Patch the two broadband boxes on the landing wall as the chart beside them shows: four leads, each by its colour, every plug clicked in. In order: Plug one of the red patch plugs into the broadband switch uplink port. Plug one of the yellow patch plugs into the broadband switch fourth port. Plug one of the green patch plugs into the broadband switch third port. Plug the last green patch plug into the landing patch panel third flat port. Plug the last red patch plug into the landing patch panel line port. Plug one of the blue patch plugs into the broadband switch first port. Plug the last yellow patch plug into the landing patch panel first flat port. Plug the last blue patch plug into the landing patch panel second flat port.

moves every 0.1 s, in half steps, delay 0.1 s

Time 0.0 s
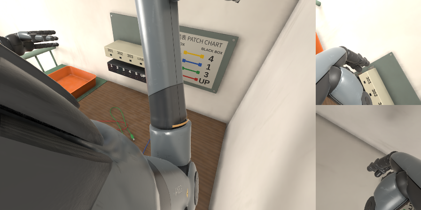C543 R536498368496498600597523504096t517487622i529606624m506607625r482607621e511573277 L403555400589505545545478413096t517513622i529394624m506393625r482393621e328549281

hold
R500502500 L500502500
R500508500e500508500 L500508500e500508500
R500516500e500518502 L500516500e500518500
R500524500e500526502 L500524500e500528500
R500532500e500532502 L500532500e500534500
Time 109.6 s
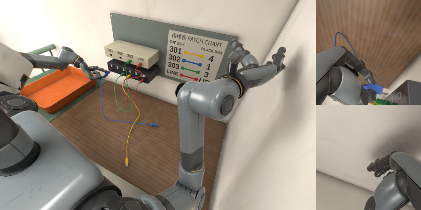C543 R569537351522474594597511480096t517487622i529606623m506607625r482607621e533635291 L427625454598507520495416554000t515464623i525442625m506455563r486457556e353569377

L506496511
L500502500498500501500
hold
L500500500
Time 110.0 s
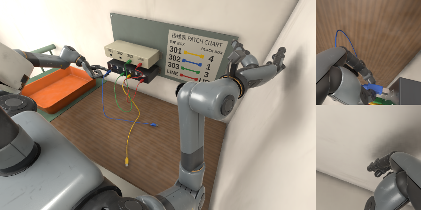C543 R569537351522474594597511480096t517487622i529606623m506607625r482607621e533635291 L428624456598507521495416554000t515464623i525442625m506455563r486457556e354569378

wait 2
L501500502
L502500506
L503500508500502500500
L505500509
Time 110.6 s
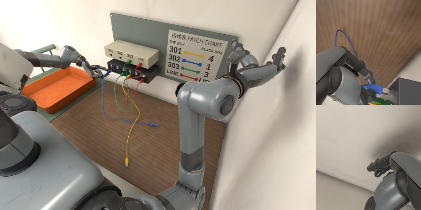C543 R569537350522474594597511480096t517487622i529606623m506607625r482607621e533635291 L428624456598507520495416554000t515464623i525442625m506455563r486457556e355570379

L505500509
L505498509
L505498509
L505498509
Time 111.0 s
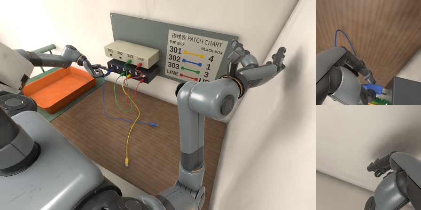C543 R569537350522474594597511480096t517487622i529606623m506607625r482607621e533635291 L429624458598508520496416554000t514464623i525442625m506455563r486457556e357571380

L507500508
L507500508
Lt506488496i499514494
hold
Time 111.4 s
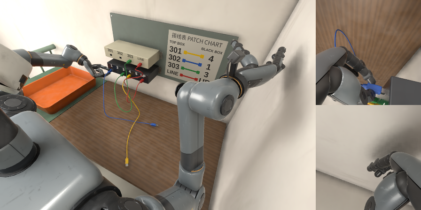C543 R569537350522474594597511480096t517487622i529606623m506607625r482607621e533635291 L429625459598508520496416554000t514463622i525441625m506455563r486457556e357571381

L503498503
hold
Lt506484495i499518493
Lt507474489i498528486m500500501r500500501
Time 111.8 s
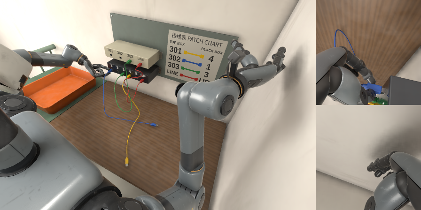C543 R569537350522474594597511480096t517487622i529606623m506607625r482607621e533635291 L429624459598508520496416554000t514463622i525441624m506455563r486457556e357571381

L506498504t508469485i497533481
Lt508469485
L506496504t509469485m500500499
L508494506t510470485r500500499
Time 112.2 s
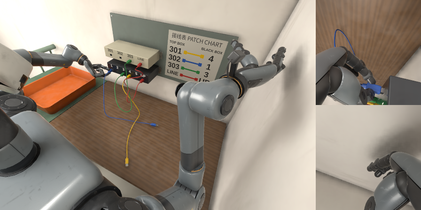C543 R569537350522474594597511480096t517487622i529606623m506607625r482607621e533635291 L430624459598508520496416554000t513461622i525442624m506455564r486457557e358571381

L509494508
hold
L509496508
hold
hold
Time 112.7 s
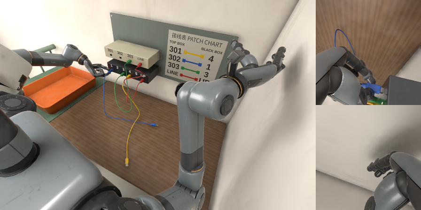C543 R569537350522474594597511480096t517487622i529606623m506607625r482607621e533635291 L430624459598508519496416555000t513461622i525441625m506455563r486457556e358571382

Lt516472486i497534480
hold
Lt516471486
L509498508t515470485
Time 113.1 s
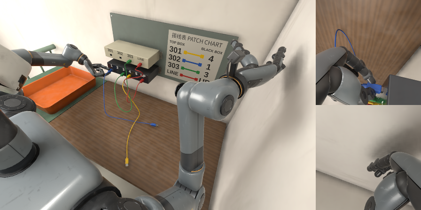C543 R569537350522474594597511480096t517487622i529606623m506607625r482607621e533635291 L430624459598508519496416554000t516462622i525441625m506455563r486457556e358571381

hold
hold
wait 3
L512502511
L513502513
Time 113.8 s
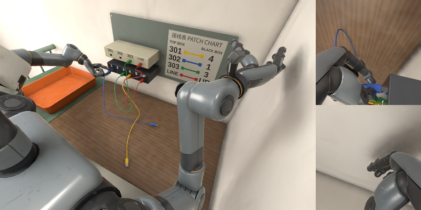C543 R569537350522474594597511480096t517487622i529606623m506607625r482607621e533635291 L430624459598508519496416554000t516462623i525441625m506455563r486457556e358571382

L516502516
L517502520
L518502521
L520502521
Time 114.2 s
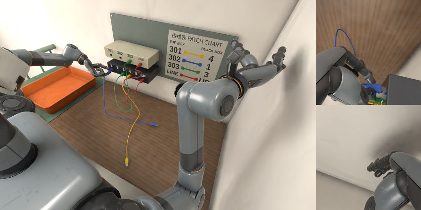C543 R568536350522474594597511480096t517487622i529606623m506607625r482607621e533635291 L430624460598508519496416554000t516462623i525441625m506455563r486457556e359572383

R506504506 L518502517
hold
hold
hold
